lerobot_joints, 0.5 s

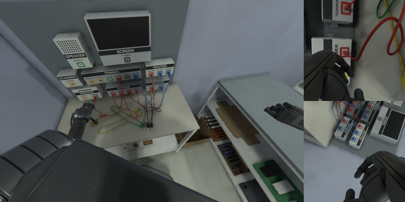R joints -18 65 25 118 99 -39 -103, 502 -360 1193, 90 -8 -42, 9 100 0, 13, tips 15 22 90, 15 57 91, 6 36 62, -8 34 55, -18 33 50. L joints -25 20 33 111 0 -53 -15, 316 569 932, -12 62 -77, -98 -20 -1, 14, tips 15 -20 91, 14 -58 92, 6 -37 62, -8 -34 55, -18 -33 50. Torso joints 870. Base. Head 21 52. Camera 121 26 1533, 58 22 -79, 35 -94 0
{"right_j1.pos": -18.1, "right_j2.pos": 65.4, "right_j3.pos": 25.4, "right_j4.pos": 118.0, "right_j5.pos": 99.3, "right_j6.pos": -39.4, "right_j7.pos": -103.1, "right_grip.pos": 16, "right_thumb_x.pos": 14.6, "right_thumb_y.pos": 21.5, "right_thumb_z.pos": 90.5, "right_index_x.pos": 14.5, "right_index_y.pos": 57.5, "right_index_z.pos": 91.2, "right_middle_x.pos": 5.7, "right_middle_y.pos": 36.5, "right_middle_z.pos": 62.4, "right_ring_x.pos": -8.2, "right_ring_y.pos": 33.7, "right_ring_z.pos": 55.4, "right_little_x.pos": -17.7, "right_little_y.pos": 32.7, "right_little_z.pos": 49.8, "left_j1.pos": -25.0, "left_j2.pos": 20.1, "left_j3.pos": 33.3, "left_j4.pos": 110.7, "left_j5.pos": 0.3, "left_j6.pos": -53.3, "left_j7.pos": -15.1, "left_grip.pos": 18, "left_thumb_x.pos": 14.5, "left_thumb_y.pos": -20.3, "left_thumb_z.pos": 90.5, "left_index_x.pos": 14.2, "left_index_y.pos": -58.1, "left_index_z.pos": 91.6, "left_middle_x.pos": 5.7, "left_middle_y.pos": -36.6, "left_middle_z.pos": 62.2, "left_ring_x.pos": -7.9, "left_ring_y.pos": -34.2, "left_ring_z.pos": 55.1, "left_little_x.pos": -18.0, "left_little_y.pos": -32.7, "left_little_z.pos": 50.3, "t1.pos": 869.5, "forward.pos": 0.0, "left.pos": 0.0, "turn_left.pos": 0.0, "pan.pos": 20.5, "tilt.pos": 52.0}

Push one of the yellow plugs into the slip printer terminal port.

{"right_j1.pos": -18.1, "right_j2.pos": 65.4, "right_j3.pos": 25.4, "right_j4.pos": 118.0, "right_j5.pos": 99.3, "right_j6.pos": -39.4, "right_j7.pos": -103.2, "right_grip.pos": 16, "right_thumb_x.pos": 14.7, "right_thumb_y.pos": 21.0, "right_thumb_z.pos": 90.1, "right_index_x.pos": 14.6, "right_index_y.pos": 57.5, "right_index_z.pos": 91.2, "right_middle_x.pos": 5.7, "right_middle_y.pos": 36.5, "right_middle_z.pos": 62.1, "right_ring_x.pos": -8.2, "right_ring_y.pos": 33.8, "right_ring_z.pos": 55.1, "right_little_x.pos": -17.9, "right_little_y.pos": 33.1, "right_little_z.pos": 49.4, "left_j1.pos": -12.0, "left_j2.pos": 10.5, "left_j3.pos": 30.1, "left_j4.pos": 103.1, "left_j5.pos": -28.9, "left_j6.pos": -69.7, "left_j7.pos": 8.9, "left_grip.pos": 18, "left_thumb_x.pos": 14.5, "left_thumb_y.pos": -20.3, "left_thumb_z.pos": 90.5, "left_index_x.pos": 14.2, "left_index_y.pos": -58.1, "left_index_z.pos": 91.5, "left_middle_x.pos": 5.7, "left_middle_y.pos": -36.6, "left_middle_z.pos": 62.3, "left_ring_x.pos": -8.0, "left_ring_y.pos": -34.6, "left_ring_z.pos": 54.3, "left_little_x.pos": -17.8, "left_little_y.pos": -32.6, "left_little_z.pos": 50.2, "t1.pos": 870.0, "forward.pos": 0.0, "left.pos": 0.0, "turn_left.pos": 0.0, "pan.pos": 20.5, "tilt.pos": 52.0}
